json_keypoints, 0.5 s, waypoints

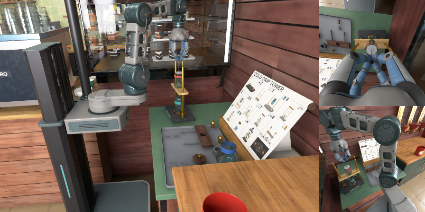R 470 230 365, 0 0 -100, 61 79 0, 8, tips 0 -14 157, 13 0 158, 0 13 157, -13 0 157. Camera 300 -1021 625, 3 91 -41, 100 -6 -4
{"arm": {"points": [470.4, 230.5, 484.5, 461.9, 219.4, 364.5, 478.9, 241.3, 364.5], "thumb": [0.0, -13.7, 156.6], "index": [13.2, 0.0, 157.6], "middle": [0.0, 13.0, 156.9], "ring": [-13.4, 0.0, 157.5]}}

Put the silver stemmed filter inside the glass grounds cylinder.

{"arm": {"points": [470.2, 229.9, 473.7, 464.0, 221.9, 353.7, 476.2, 237.7, 353.7], "thumb": [0.0, -0.1, 149.0], "index": [-9.2, 0.0, 143.7], "middle": [0.0, -7.2, 144.4], "ring": [9.0, 0.0, 143.6]}}
